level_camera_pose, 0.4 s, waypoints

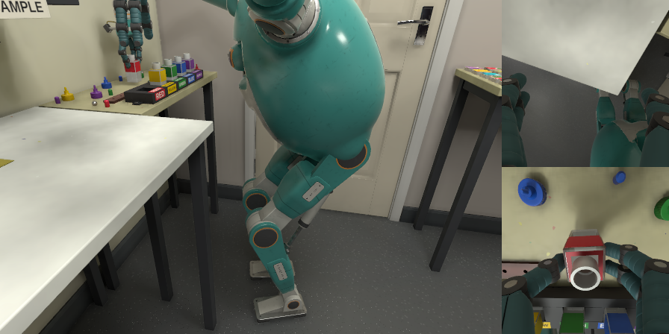R -445 175 1176, 0 100 1, 14 -1 99, 37, tips 0 -28 145, 12 27 146, -12 27 147. L -210 41 622, 0 100 0, -10 0 100, 126, tips 0 75 145, 12 -74 147, -12 -74 147. Base. Camera 1056, 0 46 89, 100 -1 0
R389544544500600501514499599037t500500500i500500500m500500500 L448510405500600500490500600126t500500500i500500500m500500500 B500500500

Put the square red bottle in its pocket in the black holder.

R397534528500600501559499581023t500512497i500492498m500491498
